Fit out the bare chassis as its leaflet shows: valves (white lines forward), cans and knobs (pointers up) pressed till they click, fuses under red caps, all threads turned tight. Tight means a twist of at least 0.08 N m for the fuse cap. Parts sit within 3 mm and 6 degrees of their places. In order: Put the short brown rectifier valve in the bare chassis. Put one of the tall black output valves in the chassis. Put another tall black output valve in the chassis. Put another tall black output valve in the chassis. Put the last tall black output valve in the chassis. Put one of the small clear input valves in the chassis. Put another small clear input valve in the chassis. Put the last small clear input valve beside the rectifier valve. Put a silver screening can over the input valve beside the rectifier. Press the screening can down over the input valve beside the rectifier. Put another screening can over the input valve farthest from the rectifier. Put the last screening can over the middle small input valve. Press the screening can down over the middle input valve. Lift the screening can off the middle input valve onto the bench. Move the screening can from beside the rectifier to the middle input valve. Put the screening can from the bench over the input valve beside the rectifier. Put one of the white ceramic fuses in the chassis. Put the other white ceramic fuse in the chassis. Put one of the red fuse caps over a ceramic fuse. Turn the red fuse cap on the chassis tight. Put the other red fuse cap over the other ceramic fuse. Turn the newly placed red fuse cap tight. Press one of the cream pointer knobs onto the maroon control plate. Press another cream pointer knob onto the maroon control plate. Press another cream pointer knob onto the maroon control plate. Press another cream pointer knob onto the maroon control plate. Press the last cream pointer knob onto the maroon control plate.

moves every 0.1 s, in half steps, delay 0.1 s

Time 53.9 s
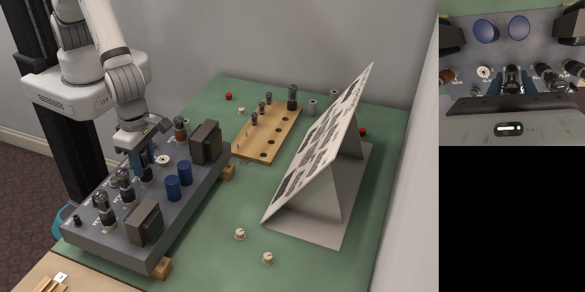C539 R446663439501600500458500409040e412544500

R498440501
R500422503500500500504
R504414505
R512418511500502500500
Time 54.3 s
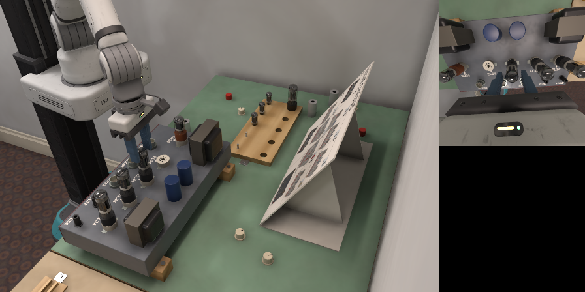C539 R446648440501600500458500409044e409538506

R530436529500508500500
R551454551501514502500
R568474568501520502500
R578490576502524499500
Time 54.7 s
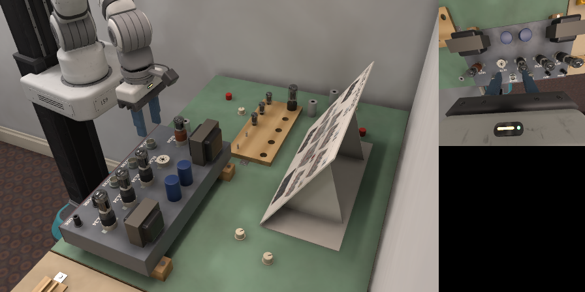C539 R456638449500600500450500414044e410534515

R580502579502526499500
R582504580500526500500
R582508580500528500500
R582512580502530499500
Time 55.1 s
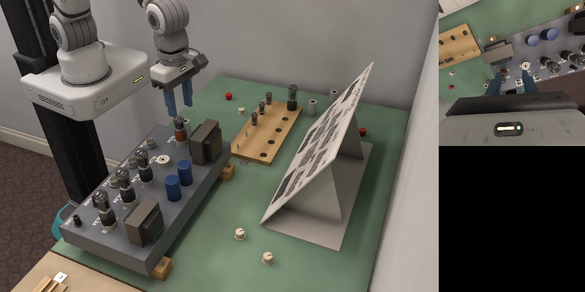C539 R475639468500600500432500427044e416533521

R579514580502530499500
R580514579502530499500
R580514579502532499500
R580514579502532499500
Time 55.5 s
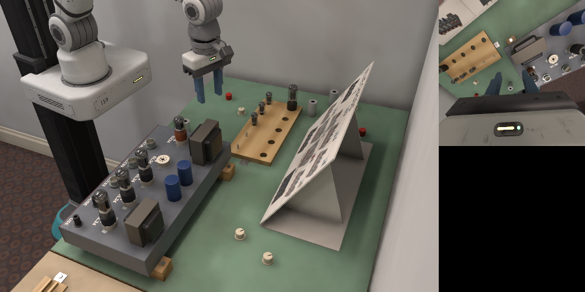C539 R492642484500600500417500444044e424535526

R580514579500532500500
R579514580500532500500
R579516580502532499500
R579516580502530499500
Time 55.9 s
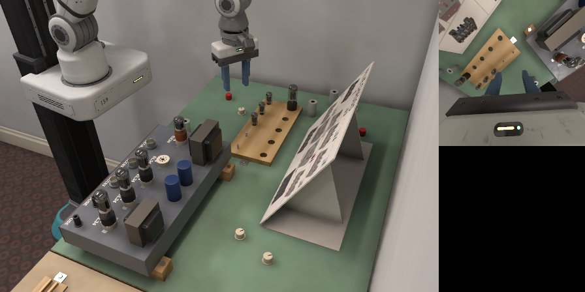C539 R507645499500600500408500462044e434539531

R579514580502530499500
R580516579499530498500
R580516579499528498500
R579518580502526499500
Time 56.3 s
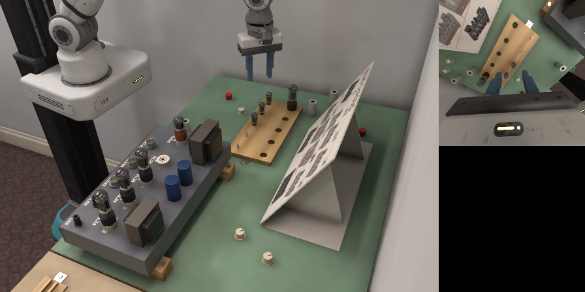C539 R524648515500600499402500482044e445546537

R579520580502526499500
R579522577502524499500
R575530575500520500500
R570540569500516500500
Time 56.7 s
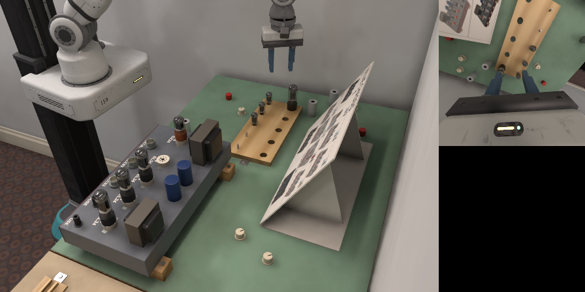C539 R540653532500600500400500500044e457556544

R553550552502510499500
R533554532
R513544512
R504528505
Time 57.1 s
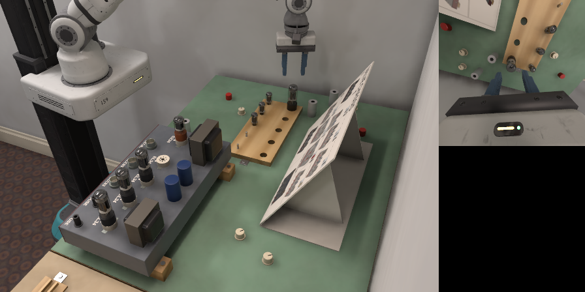C539 R548663540500600500400500504044e465565547

R498512501
hold
R500500500
hold
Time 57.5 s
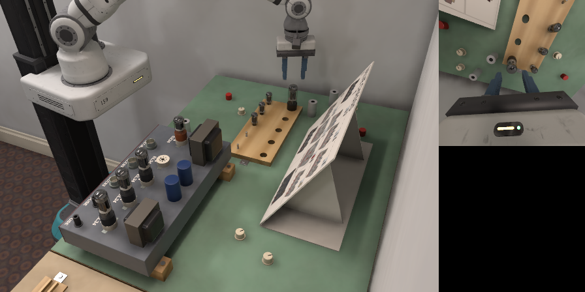C539 R548665540500600500400500504044e465566547

hold
R500498500
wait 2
R500508500500492500500
R497520500500484500500
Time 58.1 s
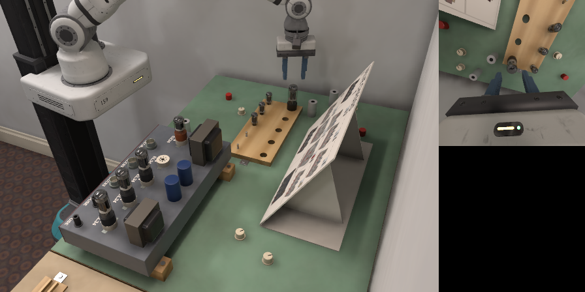C539 R548665540500600500400500504044e465566547

R497538500500482500500
R497550500500484500500
R500560500500490500500
R500562500
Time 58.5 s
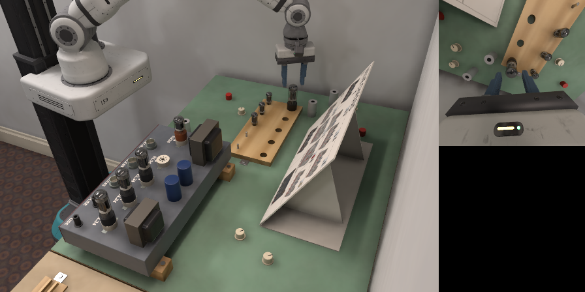C539 R548673540500600501400500491044e468570546

R498560501
R498552501
R498536501
R500522500
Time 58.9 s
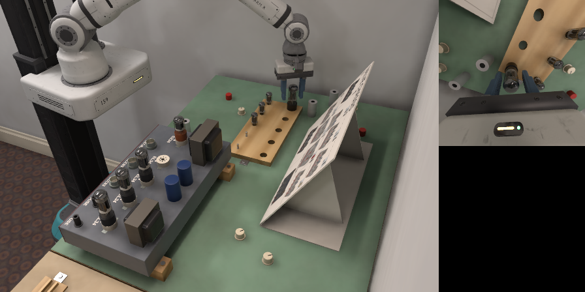C539 R548685540500600501400500491044e471576546

hold
R500502500
R500498500500500500460
R500500500500500500460
R500500500500500500460
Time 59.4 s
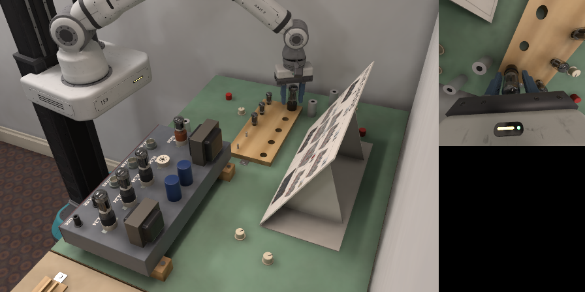C539 R548687540500600501400500491044e472577546

hold
R500498500500500500465
hold
hold
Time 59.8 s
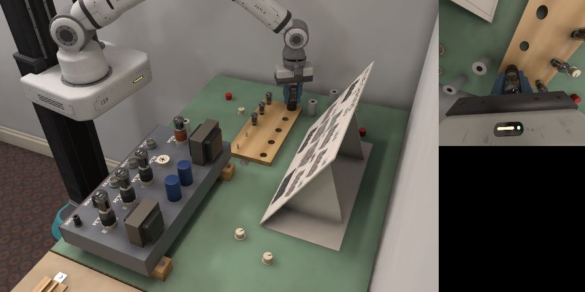C539 R548687540500600501400500491027e472577546

hold
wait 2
R500484500
R499466498
R489440491500496500500
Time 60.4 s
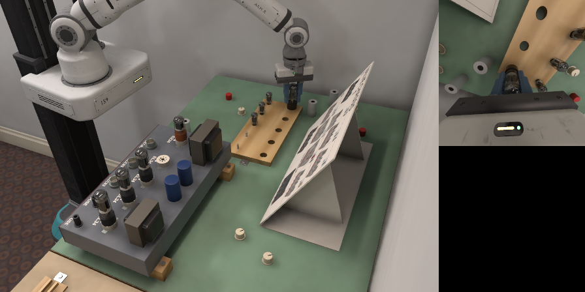C539 R548684540500600500400500491027e471575546

R476422478500494500500
R460414463500488500500
R444418450500482500500
R437426441498478501500
